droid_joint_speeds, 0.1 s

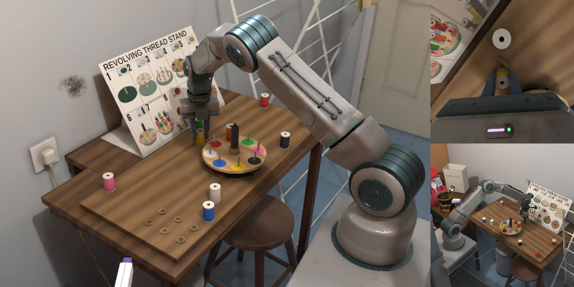R joints 8 55 -26 76 25 55 9, 632 -243 829, -1 0 -100, -74 -68 1, 26. Torso joints 488. Camera -14 781 1580, 42 -73 -54, -86 -50 0

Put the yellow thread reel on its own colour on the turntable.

[-0.03, -0.16, -0.04, 0.01, -0.06, 0.15, 0.04, 1.00, 0.001]
